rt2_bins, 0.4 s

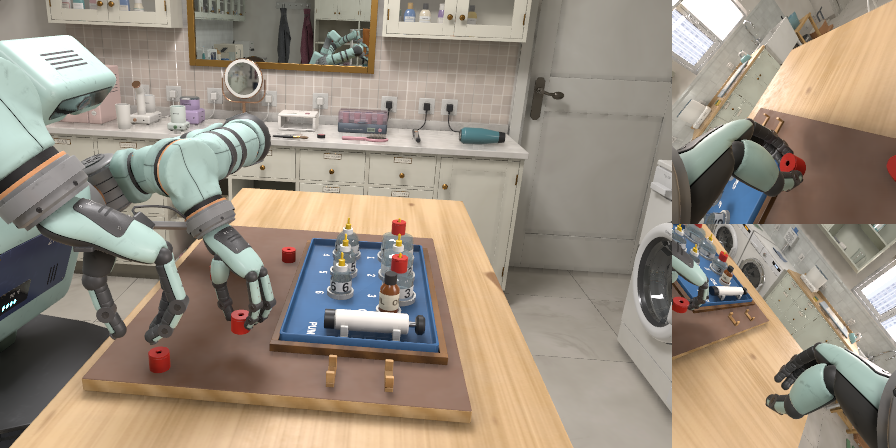R 523 -333 187, 0 0 -100, 97 25 0, 17, tips 12 25 104, 18 54 105, 3 54 105. L 528 -99 72, 0 0 -100, -96 29 0, 18, tips 13 -24 104, 18 -56 105, 4 -54 105. Base. Camera 750 -708 425, -16 93 -33, 98 18 4

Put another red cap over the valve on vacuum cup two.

0 128 128 128 128 128 128 202 128 128 128 128 128 128 128 128 128 164 182 154 128 128 128 244 128 128 128 128 128 128 128 129 127 128 128 128
